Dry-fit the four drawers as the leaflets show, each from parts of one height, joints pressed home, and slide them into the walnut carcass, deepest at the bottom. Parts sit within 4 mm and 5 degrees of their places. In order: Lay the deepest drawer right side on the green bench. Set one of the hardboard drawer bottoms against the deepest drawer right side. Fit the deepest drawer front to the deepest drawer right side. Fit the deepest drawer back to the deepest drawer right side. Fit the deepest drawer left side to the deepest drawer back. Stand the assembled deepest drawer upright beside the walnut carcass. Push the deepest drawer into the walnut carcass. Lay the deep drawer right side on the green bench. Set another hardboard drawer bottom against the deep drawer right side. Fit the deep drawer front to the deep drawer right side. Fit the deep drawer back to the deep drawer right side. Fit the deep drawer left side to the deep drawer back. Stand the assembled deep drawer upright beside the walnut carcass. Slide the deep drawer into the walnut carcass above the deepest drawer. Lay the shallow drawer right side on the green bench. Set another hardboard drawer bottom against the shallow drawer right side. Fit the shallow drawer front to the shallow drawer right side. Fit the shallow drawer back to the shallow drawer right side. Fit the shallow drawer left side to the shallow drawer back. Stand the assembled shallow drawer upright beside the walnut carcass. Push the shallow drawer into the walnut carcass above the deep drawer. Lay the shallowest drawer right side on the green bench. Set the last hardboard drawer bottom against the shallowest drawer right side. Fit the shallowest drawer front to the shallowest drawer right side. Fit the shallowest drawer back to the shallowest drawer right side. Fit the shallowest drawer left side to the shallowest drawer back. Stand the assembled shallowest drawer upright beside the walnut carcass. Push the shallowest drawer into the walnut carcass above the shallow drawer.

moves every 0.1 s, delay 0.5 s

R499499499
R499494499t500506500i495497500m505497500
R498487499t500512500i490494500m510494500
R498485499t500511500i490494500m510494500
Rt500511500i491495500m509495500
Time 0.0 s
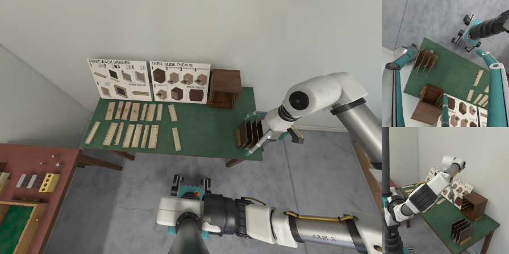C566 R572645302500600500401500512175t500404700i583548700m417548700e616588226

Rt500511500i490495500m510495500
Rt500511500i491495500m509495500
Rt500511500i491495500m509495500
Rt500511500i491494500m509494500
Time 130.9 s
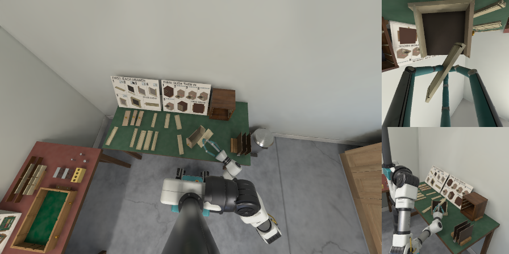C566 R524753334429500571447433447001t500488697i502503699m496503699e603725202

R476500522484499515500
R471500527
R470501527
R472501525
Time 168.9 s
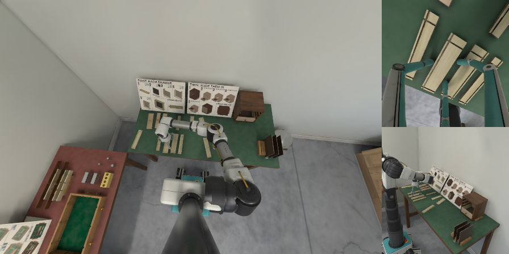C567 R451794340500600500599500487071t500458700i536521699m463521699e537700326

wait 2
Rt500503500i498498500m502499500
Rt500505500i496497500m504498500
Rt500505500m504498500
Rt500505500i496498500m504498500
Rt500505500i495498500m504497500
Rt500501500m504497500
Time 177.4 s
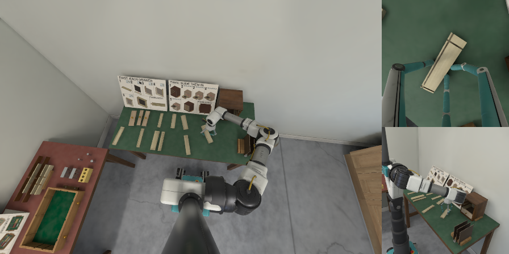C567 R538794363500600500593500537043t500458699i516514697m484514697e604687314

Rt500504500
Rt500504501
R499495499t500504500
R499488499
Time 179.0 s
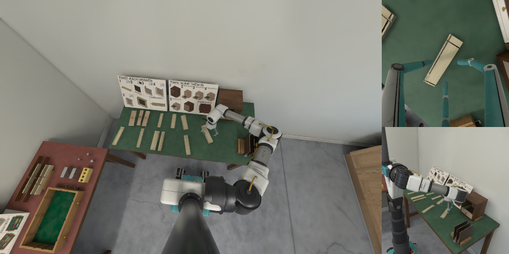C567 R538787363500600500593500537074t500456699i537522699m463522699e606683314

R550467477499510500500t500511500i490494500m510494500
R551464478499510500500t500511500i490494500m510494500
R549462478499510500500t500503499i496498499m504498499
R548461477500509499500t500509498i488493497m512493497
R548460478500509499500t500503500i498499500m502499500
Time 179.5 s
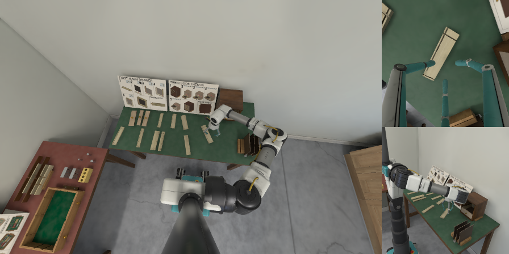C567 R547782359500600501595500531053t500467699i529517699m471517699e617679307

R548460478499509499500t500504500i494497499m506497499
R549461478499510500500t500498502i503502502m497502502
R550464477499510500500
R553468476500511500500
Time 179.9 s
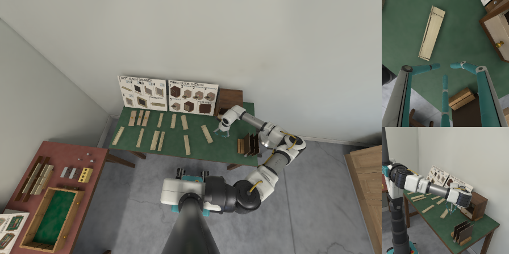C567 R564770352500600501598500520031t500478699i519511699m481511699e629671293

R555474475500511500500
R556486474500511500500
R555496475499511500500i501500500
R548504478499509499500
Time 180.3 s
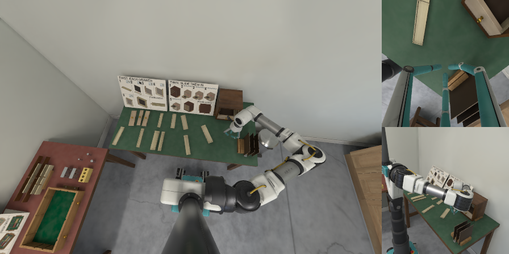C567 R581757345500600501600500509022t500481699i514509699m485509699e639665277

R537508483500507499500
R522506490500505499500
hold
hold
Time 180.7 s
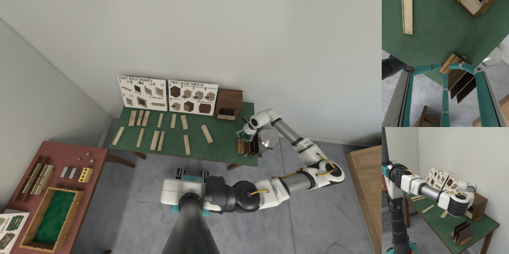C566 R599750337500600501600500496025t500481700i516509700m484509700e644661259

hold
hold
R498505500t500504499i497498499m503498499
R498511501499499500500t500508497i491495497m509495497
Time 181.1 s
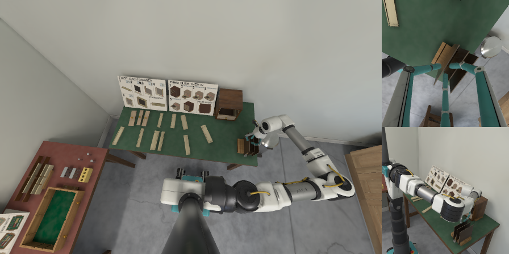C566 R611752332500600501599500488026t500481700i517509700m484509700e644660252

R498516501t500503499i497499499m502498499
R499517500t500498501i502501501m497501501
R499516499m495503502
R498515498t500498501i502501501
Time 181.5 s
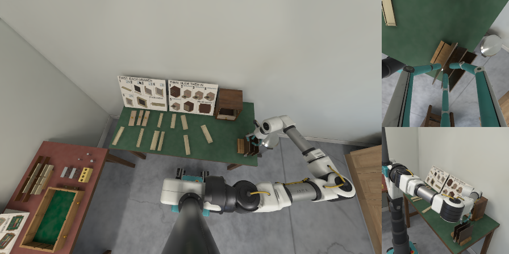C566 R612752332500600501599500487025t500481700i517509700m484509700e644660252

R498509499e500499502
hold
R499500500
hold
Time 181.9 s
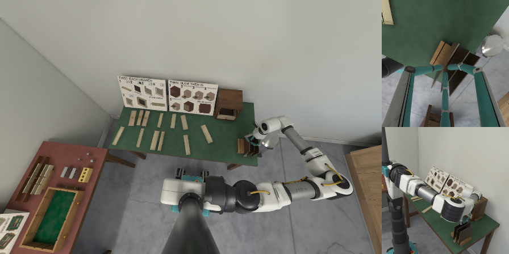C566 R612758332500600499599500488019t500484699i514508699m486508699e644661253

hold
hold
Rt500506500i496498500m504498500
hold
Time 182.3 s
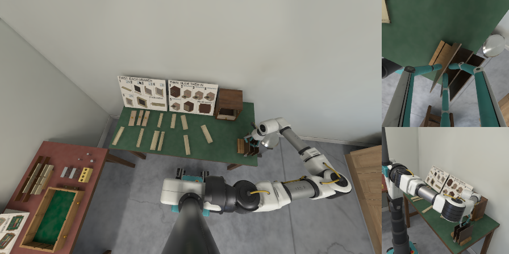C566 R612761332500600500599500488021t500483700i515508699m485509699e644661254

Rt500506500i496498500m504497500
Rt500506500i496498500m504497500
Rt500506500i496498500m504497500
Rt500502500i496498500m505498500
Rt500500499i496497500m500500499
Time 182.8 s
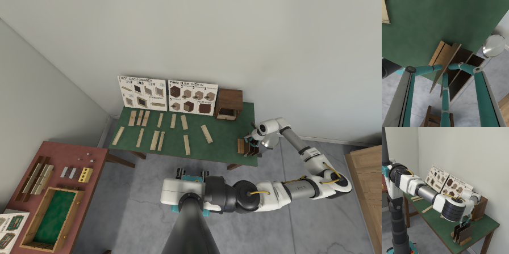C566 R612761333500600500599500488014t500488700i512507699m488507700e644661255

Ri496496500
Ri495496500m498500500
Rt500508497i493495496m508495497
Rt500519492i480487488m522487490
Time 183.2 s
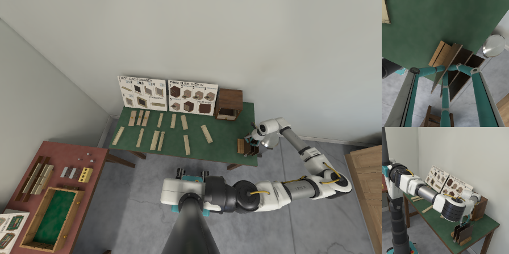C566 R612761333500600500599500488006t500492700i508506700m492505700e644661255

Rt500529487i469480480m533481482
R499493499t500529486i467479479m534480480
R499484499
R499476499
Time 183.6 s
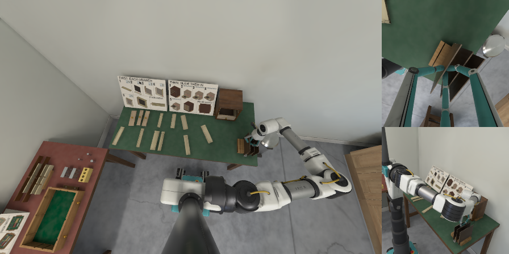C566 R612761332500600500599500488002t500491699i504504700m492505699e644661254

R498473499
R498477499
hold
hold
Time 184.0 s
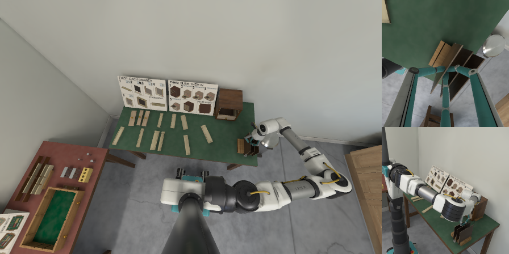C566 R612760332500600499599500488000t500494698i503504699m496504698e644661254

hold
hold
R484496505500498500500
R469494511500495500500
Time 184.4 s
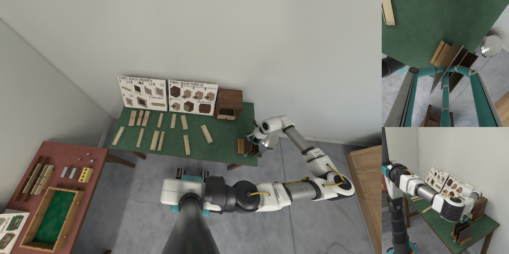C566 R612753332500600500599500488000t500494698i503504699m496504698e644660252

R451493518500491500500
R441493521500489500500
R436493523500488500500e487504551
R434494524500488500500e484502554
R434496524501487499500
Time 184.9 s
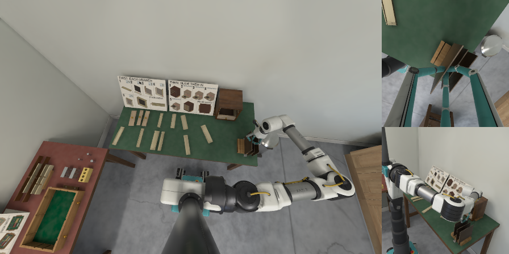C566 R609752333500600500599500489000t500494698i503504699m496504698e644660256

R433498524501487500500
R434500523500487500500
R434502523500488500500
R434504523500488500500
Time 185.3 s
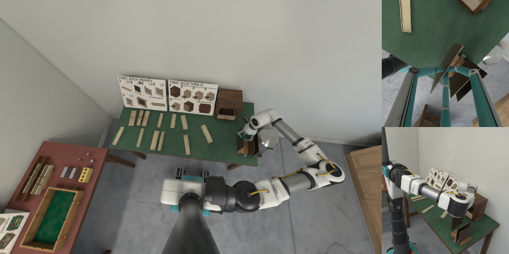C566 R591750341500600499600500502000t500494698i503504699m496504698e640662272

R434506524501488500500
R434507524501488500500
R437510523501488500500e458508544
R449514517500490500500
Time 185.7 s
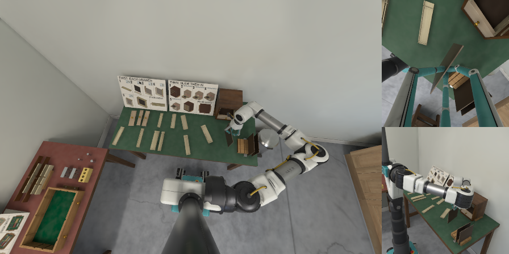C566 R569750349501600500599499517000t500494698i503504699m496504698e631664292

R465518511
R481514505501497500500
hold
hold
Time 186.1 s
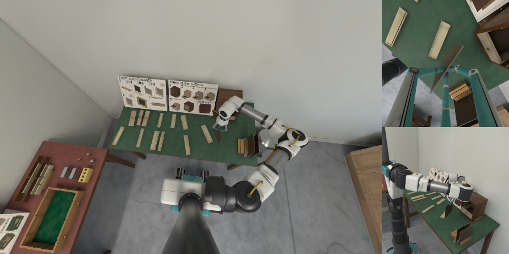C567 R547753357501600500595499531000t500494698i503504699m496504698e617667310

hold
hold
R495500498500499500500
R491501496
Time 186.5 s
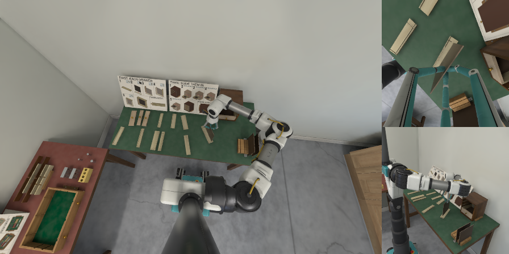C567 R536758361502600500593499537000t500494698i503504699m496504698e610670315

R488501494499499499500
R488502493
R490503494500499499500
R493504496
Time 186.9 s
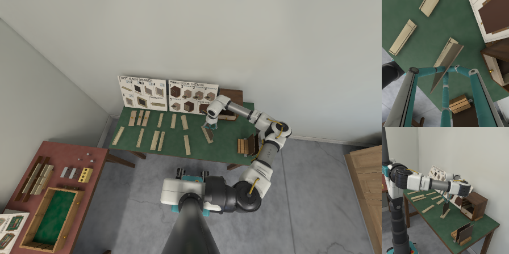C567 R536758361501600500593499538000t500494698i503504699m496504698e610670315

hold
R497501498
hold
R498499499
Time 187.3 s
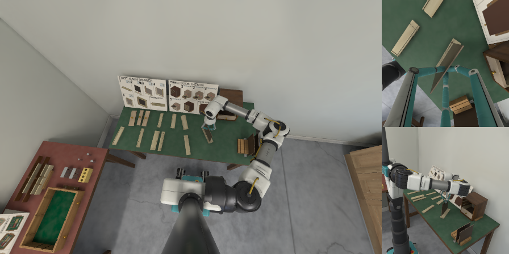C567 R533760359502600500592498539000t500494698i503504699m496504698e608671317

hold
hold
hold
R498499499
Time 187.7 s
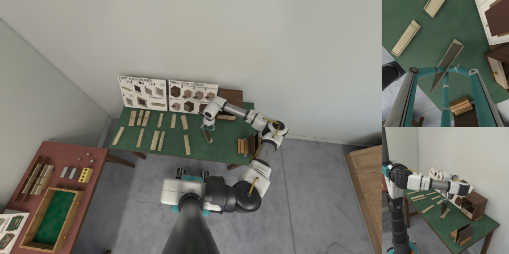C567 R532761359502600500592498539000t500494698i503504699m496504698e607671317

R498500499
R498501499500500499500
R499501499
R499502499
R499502499
R499502499
R499502499
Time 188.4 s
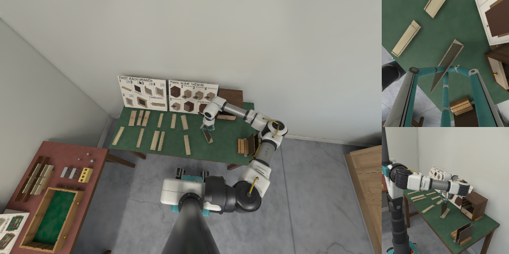C567 R531761359502600500592498539000t500494698i503504699m496504698e607671318

R499503499
R499503499
R499504499
R499505499
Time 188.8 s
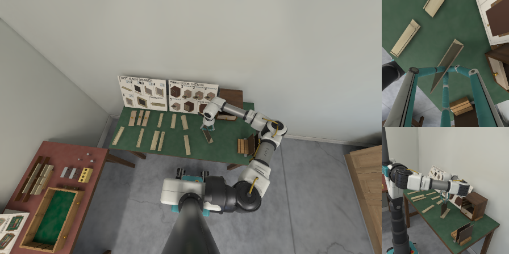C567 R532762359503600500592497539000t500494698i503504699m496504698e606672318

R499506499t500527488
R499507499
R500508499
R500508498
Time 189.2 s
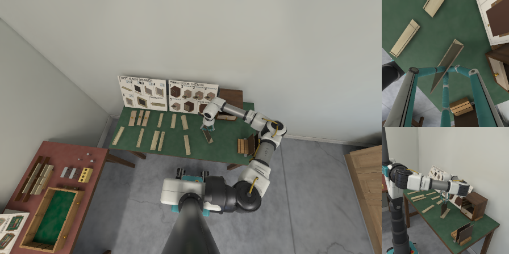C567 R532762359503600500592497539000t500495698i503504698m496504698e606672318

R500509498
hold
R499499500500500500500t500527488
R500499499
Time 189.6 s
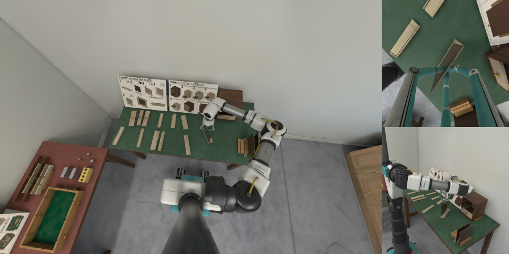C566 R531763360503600500592497539000t500495697i502504698m496504698e606672319

hold
R499500499
hold
hold
Rt500523490i472481483m528482484
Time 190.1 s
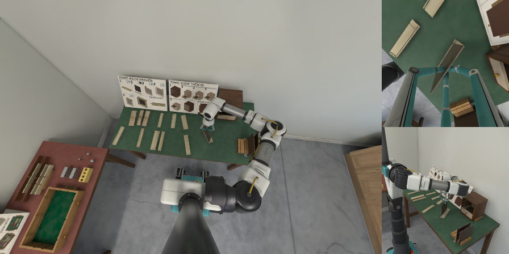C566 R532763359503600500592498539000t500495697i502505698m496505698e606672318

R500500498t500510496i488492494m512492494
Rt500499500i501500500m500500501
Rt500499500i501500500m499500500
R499500499499500500500t500499500i501500500m499500500
Rt500499499i501500499m499500499
Rt500496500i503502500m497501500
Rt500487501i513505500m490504500
Rt500482502i518507501m485507501
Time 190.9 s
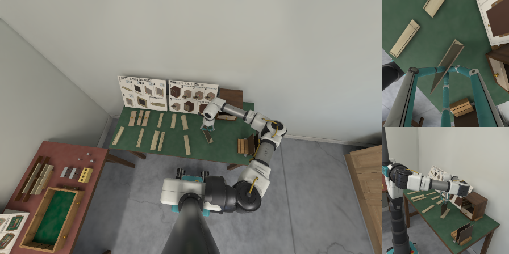C567 R532763359502600500592498539002t500493698i504506699m495506699e606672318

Rt500481501i518508500m483508501
Rt500483501i515508500m484509501
Rt500483500i514508500m484509500
Ri511506500m488507500
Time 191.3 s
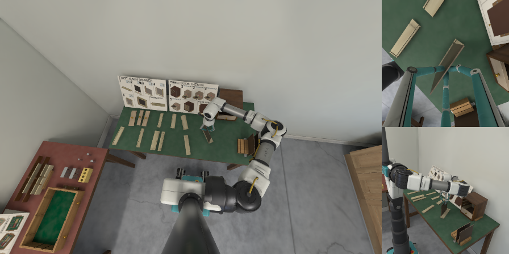C567 R532763359502600499592498539009t500489697i507508699m492507698e606672318

hold
hold
Rm499500500
hold
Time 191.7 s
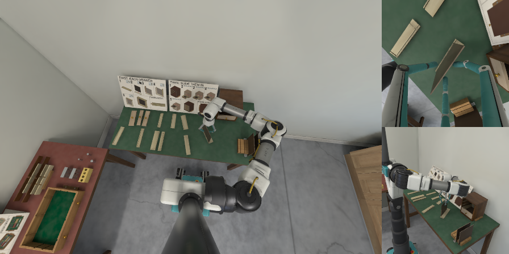C567 R532763359502600499592498539057t500464699i530518699m471517700e606672318

R499491499
R499480499
R495466501
R489458504500502500500
R475462511500505500500
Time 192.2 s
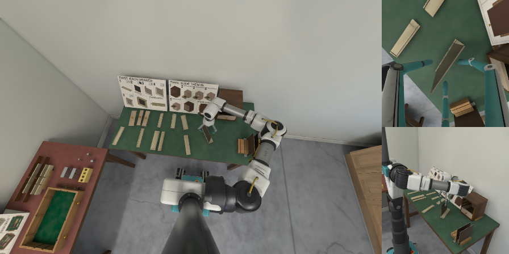C567 R532763359502600499592498539076t500455699i538522699m461522699e606672318

R458475519500508500500
R447495525500511500500
R442512527500512500500
R443525526501512500500
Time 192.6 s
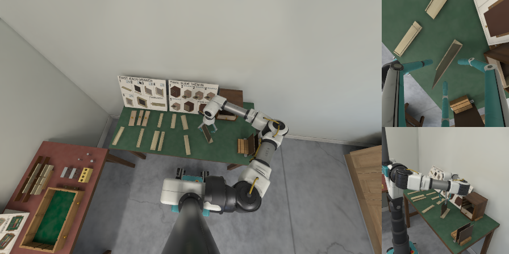C567 R530754359502600500592498539076t500455699i538522699m461522699e606668318

R445531525501511500500
R447535524501510501500
R448538523501510501500
R449540523501510501500
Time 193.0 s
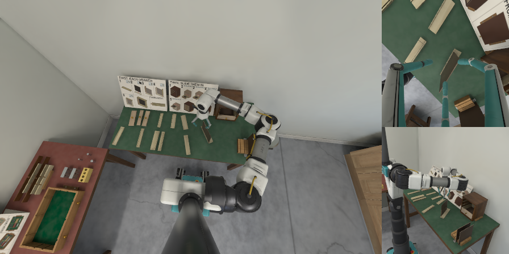C567 R515750367502600499596499528076t500455699i538522699m461522699e592668327

R450541523502510501500
R451542523502510500500
R451541522502510501500
R457536519501509501500
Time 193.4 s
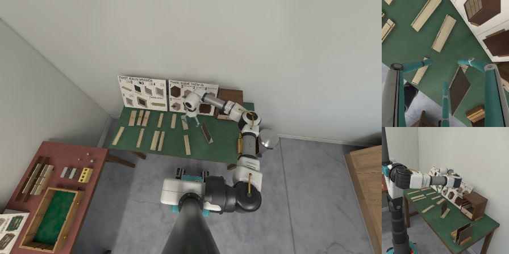C567 R498762375501600498599499516076t500455699i538522699m461522699e573675333

R465529516501507501500
R478518510
R489509504502502500500
hold
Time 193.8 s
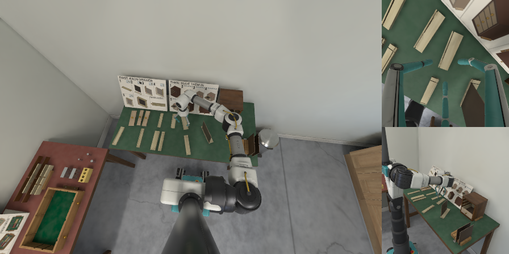C567 R481776383501600498600499504076t500455699i538522699m461522699e551683334

hold
hold
hold
R499499499
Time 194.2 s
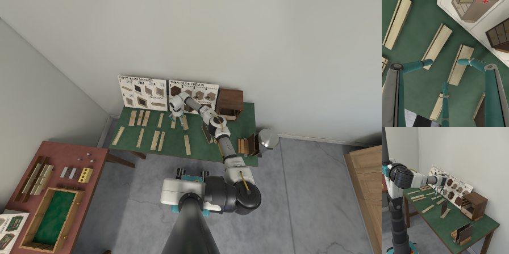C567 R473784388500600498600500498076t500455699i538522699m461522699e537687331

hold
B500504500
B501511500
B501521499
B502531499
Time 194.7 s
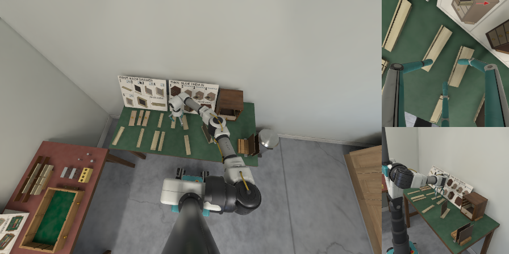C567 R473784388500600499600500497076t500455699i538522699m461522699e537687331

B502541499
B503549499
B503555499
B503559499
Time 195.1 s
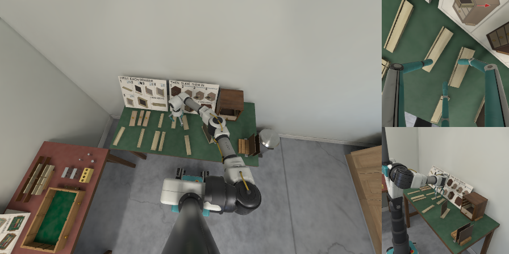C567 R470784388500600500600500497076t500455699i538522699m461522699e533687332

B503563499
B504566499
B504569499
B504569499
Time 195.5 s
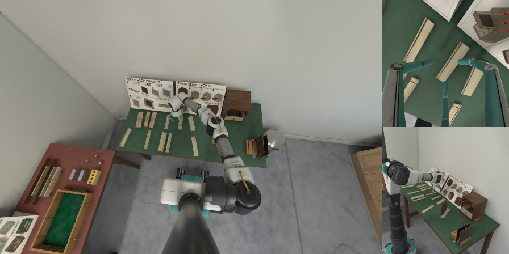C567 R469784388500600499600500497076t500455699i538522699m461522699e531687331

B504568499
B504566499
B504562499
B504556499
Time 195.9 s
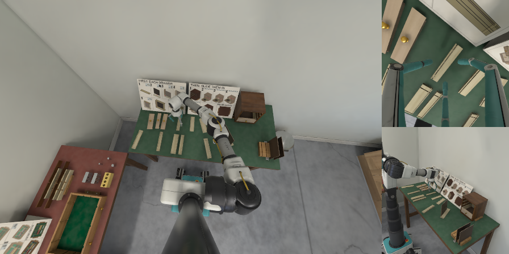C567 R471784388500600499600500497076t500455699i538522699m461522699e534687331

B503550499
B502543499
B502535500
B501525500
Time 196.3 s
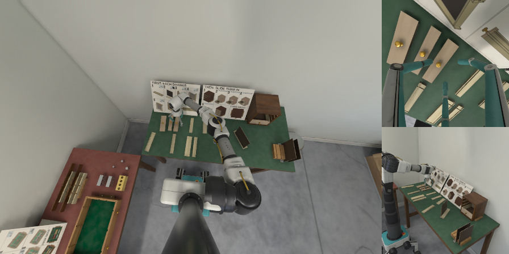C567 R473784388501600499600499497076t500455699i538522699m461522699e537687331

B501516500
hold
hold
hold
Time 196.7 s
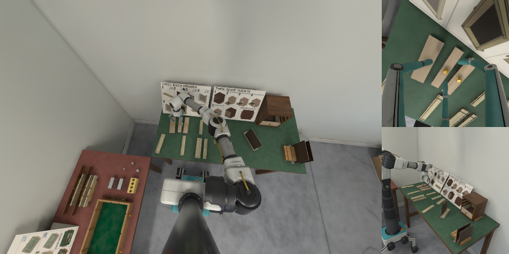C567 R474784388501600499600499497076t500455699i538522699m461522699e540687331

hold
hold
hold
R491506499 B500500500
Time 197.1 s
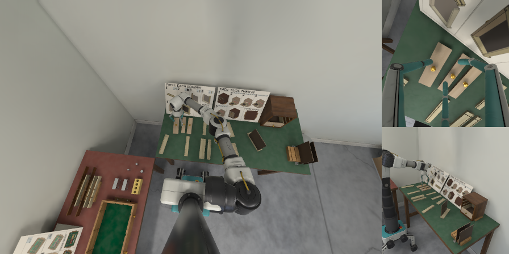C567 R475784388501600499600499497076t500455699i538522699m461522699e541687331

R484512499501499500500
R482518498
R486519498
R493519499
